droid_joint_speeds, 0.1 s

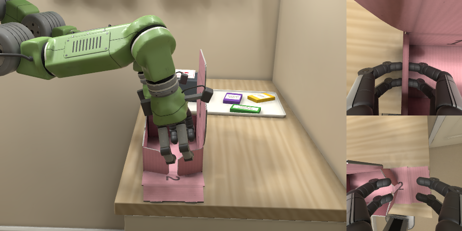R joints 11 -1 70 35 50 -110 118, 609 -238 84, 26 20 -94, 0 -98 -21, 47, tips 18 -32 131, 18 32 131, -18 32 131, -18 -32 131. L joints -23 -15 72 39 17 -91 146, 567 39 23, 37 3 -93, 9 -100 0, 5, tips 18 11 129, 18 -9 130, -18 -9 130, -18 11 130. Torso joints 717. Base. Camera 643 -1129 481, -6 94 -34, 100 7 3

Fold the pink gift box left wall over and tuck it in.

[-0.03, 0.60, -0.49, -0.36, -0.14, 0.29, 0.02, 0.62, 0.000, 0.000, 0.000, 0.000, 0.000, 0.000, 0.000, 0.000, 0.000, 0.000, 0.000, 0.000, 0.26, 0.47, -0.29, -0.25, 0.06, 0.14, -0.39, 1.00, 0.000, 0.000, 0.000, 0.000, 0.000, 0.000, 0.000, 0.000, 0.000, 0.000, 0.000, 0.000, 0.000, 0.000, 0.000, 0.00]
